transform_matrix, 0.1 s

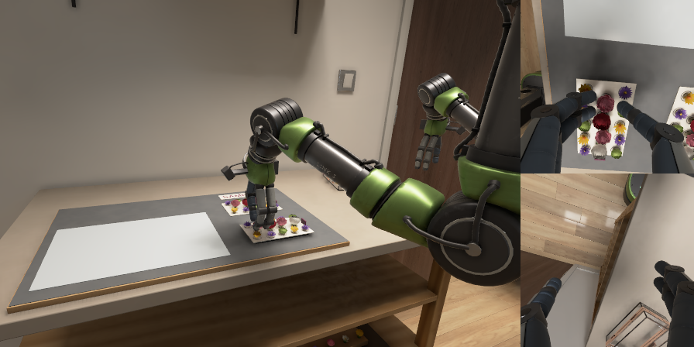R 559 -247 124, -1 0 -100, -42 91 0, 123, tips 0 -71 145, 12 70 146, -12 70 146. L 441 384 52, 0 0 -100, 100 4 0, 27, tips 0 22 146, 12 -22 147, -12 -22 147. Base. Camera -140 607 337, 90 -35 -28, -35 -94 4
right matrix: -0.908 -0.420 -0.005 0.559 -0.420 0.908 0.001 -0.247 0.004 0.003 -1.000 0.124; gripper: 0.123; thumb: 0.000 -0.071 0.145; index: 0.012 0.070 0.146; middle: -0.012 0.070 0.146
left matrix: -0.040 0.999 -0.002 0.441 0.999 0.040 -0.001 0.384 -0.001 -0.002 -1.000 0.052; gripper: 0.027; thumb: 0.000 0.022 0.146; index: 0.012 -0.022 0.147; middle: -0.012 -0.022 0.147
base: 0.000 0.000 0.000

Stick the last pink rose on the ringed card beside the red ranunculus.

right matrix: -0.908 -0.420 -0.005 0.559 -0.420 0.908 0.002 -0.247 0.004 0.004 -1.000 0.124; gripper: 0.124; index: 0.012 0.070 0.147; middle: -0.012 0.070 0.147
left matrix: -0.040 0.999 -0.002 0.441 0.999 0.040 -0.001 0.384 -0.001 -0.002 -1.000 0.053; gripper: 0.028
